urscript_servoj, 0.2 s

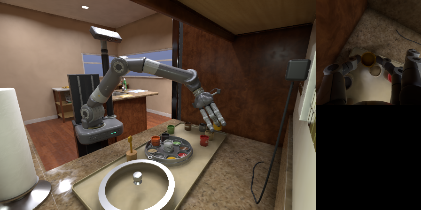R joints -30 35 18 73 -46 51 104, 682 484 98, 53 21 -82, 52 -85 12, 38, tips 0 -32 176, 30 111 168, 0 29 178, -30 106 172. Torso joints 634. Camera 1065 -210 371, -77 59 -24, 61 79 -1
servoj([-0.5302, 0.6139, 0.3176, 1.2778, -0.8061, 0.8831, 1.8117])
rq_move(191)
set_thumb([0.000, -0.032, 0.176])
set_index([0.030, 0.111, 0.168])
set_middle([0.000, 0.029, 0.178])
set_ring([-0.030, 0.106, 0.172])
set_torso([0.634])

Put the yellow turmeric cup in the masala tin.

servoj([-0.5274, 0.5405, 0.2665, 1.3331, -0.8106, 0.9336, 1.8774])
rq_move(216)
set_thumb([0.000, -0.024, 0.174])
set_index([0.030, 0.109, 0.170])
set_middle([0.000, 0.017, 0.174])
set_ring([-0.030, 0.109, 0.170])
